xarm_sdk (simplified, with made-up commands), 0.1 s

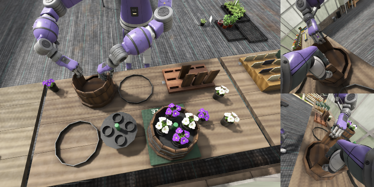R 494 -328 148, -1 2 -100, 25 97 2, 18, tips 15 29 124, 21 62 126, 3 62 125, -13 60 121. L 514 -133 150, -2 2 -100, -6 100 2, 18, tips 15 -28 125, 20 -60 125, 4 -61 125, -13 -58 122. Base. Camera 1039 117 838, -51 -6 -86, -6 100 -3
right.set_servo_cartesian([494.3, -328.1, 148.1, 178.8, -0.7, 165.6])
right.set_gripper_position(158)
right.move_thumb(15.2, 29.3, 124.3)
right.move_index(21.0, 62.1, 125.8)
right.move_middle(3.5, 62.1, 125.2)
right.move_ring(-12.7, 60.2, 121.5)
left.set_servo_cartesian([513.8, -133.5, 150.4, 179.0, -0.9, -176.3])
left.set_gripper_position(161)
left.move_thumb(14.6, -27.7, 124.8)
left.move_index(20.3, -60.5, 125.4)
left.move_middle(4.1, -61.1, 125.2)
left.move_ring(-12.9, -58.4, 122.0)
base.move(0.0, 0.0, 0.0)

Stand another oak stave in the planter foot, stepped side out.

right.set_servo_cartesian([494.8, -324.5, 169.7, 178.8, -0.6, 164.8])
right.set_gripper_position(236)
right.move_thumb(15.3, 25.8, 124.3)
right.move_index(21.0, 68.1, 125.4)
right.move_middle(3.5, 67.7, 125.3)
right.move_ring(-12.7, 67.0, 121.5)
left.set_servo_cartesian([514.8, -129.3, 176.5, 179.1, -0.8, -174.8])
left.set_gripper_position(247)
left.move_thumb(14.6, -25.1, 124.8)
left.move_index(20.2, -68.1, 125.4)
left.move_middle(4.1, -67.6, 125.2)
left.move_ring(-12.9, -66.8, 121.1)
base.move(0.2, 0.2, 0.0)
